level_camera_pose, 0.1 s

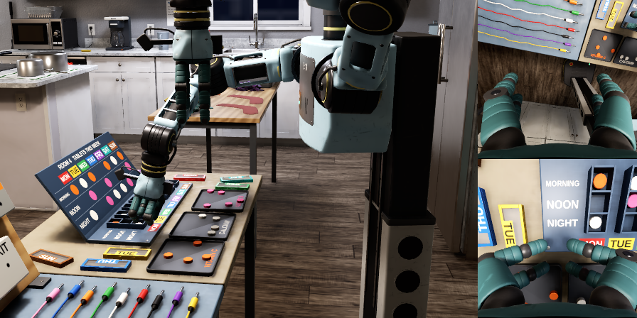R -236 523 1312, -20 98 4, 14 -1 99, 22, tips 19 -19 109, 19 19 109, -19 19 109, -19 -19 109. L -77 172 962, 0 100 0, -4 0 100, 112, tips 19 66 131, 19 -66 131, -19 -66 131, -19 66 131. Base. Camera 572, 0 26 96, 100 1 0
R441631578480598504514499599022t500500500i500500500m500500500r500500500 L481543490500600500496500600112t500500500i500500500m500500500r500500500 B500500500

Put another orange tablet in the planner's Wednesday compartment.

R448632564480598503514500599022 L481543491500600500496500600112
